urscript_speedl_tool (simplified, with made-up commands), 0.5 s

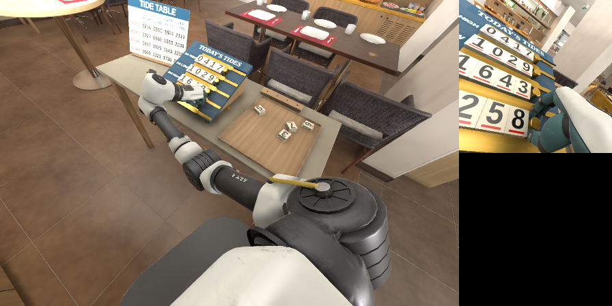R -94 468 575, 22 94 28, 76 -34 55, 13, tips 14 31 124, 24 59 125, 8 60 124, -10 43 55, -22 42 51. Base. Head -40 50. Camera 532, 8 83 56, 100 -9 0

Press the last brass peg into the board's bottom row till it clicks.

speedl(in_tool([-0.001, -0.002, 0.009, 0.00, 0.00, 0.00]), a=5)
rq_move(254)
set_thumb([0.002, 0.002, -0.001])
set_index([0.000, 0.000, 0.000])
set_middle([-0.001, 0.001, 0.003])
set_ring([0.000, 0.000, 0.000])
set_little([0.000, 0.000, 0.000])
set_base([0.000, 0.000, 0.000])
set_head([0.00, 0.00])
